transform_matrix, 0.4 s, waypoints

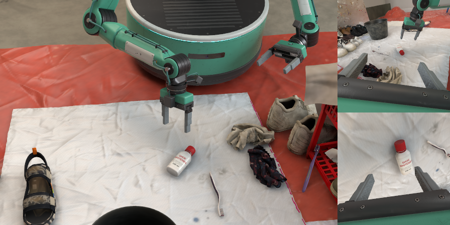R 567 -144 125, 36 0 -93, 71 65 27, 88. L 412 212 235, 60 -78 -18, -78 -54 -32, 110. Camera 1734 -335 1335, -71 10 -70, 11 99 3
right matrix: -0.607 0.710 0.357 0.567 0.759 0.651 -0.003 -0.144 -0.235 0.269 -0.934 0.125; gripper: 0.088
left matrix: -0.148 -0.783 0.604 0.412 -0.333 -0.536 -0.776 0.212 0.931 -0.316 -0.181 0.235; gripper: 0.110

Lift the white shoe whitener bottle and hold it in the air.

right matrix: -0.731 0.627 0.269 0.585 0.594 0.779 -0.201 -0.091 -0.336 0.013 -0.942 0.093
left matrix: -0.147 -0.784 0.603 0.411 -0.332 -0.535 -0.777 0.212 0.932 -0.315 -0.181 0.235
